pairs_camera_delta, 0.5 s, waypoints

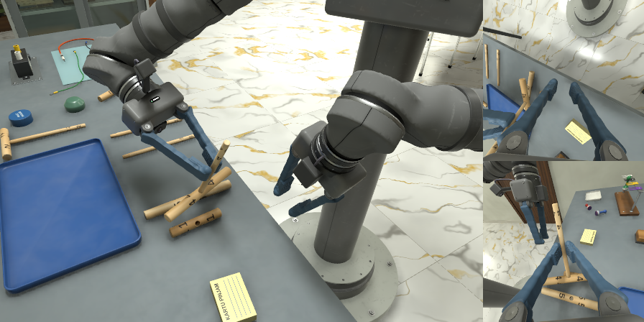R -54 10 593, 68 71 -16, -66 51 -55, 8. L 85 63 623, -25 47 85, 57 78 -26, 27. Camera 526, 1 -77 -64

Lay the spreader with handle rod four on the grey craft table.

R: position x=-102 y=-94 z=+150 rotation rx=+16.1 ry=-33.1 rz=+9.1 grip=-4 | L: position x=-109 y=-45 z=+82 rotation rx=-20.7 ry=+13.4 rz=-4.0
